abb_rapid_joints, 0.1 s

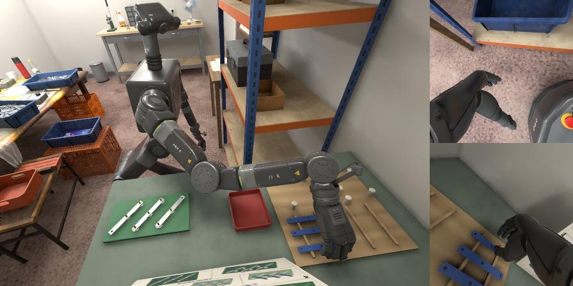R joints 63 46 -21 57 11 -94 60, 561 -618 908, 0 0 -100, 21 -98 0, 25, tips 15 27 124, 21 67 125, 4 67 126, -12 68 121, -27 69 109. L joints -1 42 -62 47 57 -6 65, 103 400 347, -26 -48 -84, -57 -62 54, 96, tips 15 12 123, 21 -106 124, 4 -106 125, -13 -107 122, -28 -104 102. Torso joints 240. Base. Camera 280 -843 1472, -3 76 -65, 100 -2 -6
T_ROB_R: MoveAbsJ [63.4,45.7,-21.3,57.5,11.2,-93.8,59.8], vmax, fine, tool0;
T_ROB_R: g_MoveTo 25.2;
T_ROB_R: Set_thumb [15.3,26.9,124.1];
T_ROB_R: Set_index [21.1,67.3,125.1];
T_ROB_R: Set_middle [4.3,66.8,125.6];
T_ROB_R: Set_ring [-12.4,67.8,121.5];
T_ROB_R: Set_little [-27.3,68.9,108.7];
T_ROB_L: MoveAbsJ [-1.1,41.8,-62.3,47.2,56.8,-6.4,64.8], vmax, fine, tool0;
T_ROB_L: g_MoveTo 96.0;
T_ROB_L: Set_thumb [15.1,12.0,123.1];
T_ROB_L: Set_index [21.1,-105.7,124.2];
T_ROB_L: Set_middle [4.0,-106.2,125.3];
T_ROB_L: Set_ring [-12.5,-106.9,121.5];
T_ROB_L: Set_little [-28.1,-104.4,102.2];
Set_torso [240.0];
Set_base [0.0,0.0,0.0];

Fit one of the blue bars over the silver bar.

T_ROB_R: MoveAbsJ [60.1,44.9,-20.9,57.8,11.0,-91.9,61.9], vmax, fine, tool0;
T_ROB_R: Set_ring [-12.4,68.0,121.3];
T_ROB_R: Set_little [-27.2,68.1,108.7];
Set_base [-0.2,0.1,0.0];
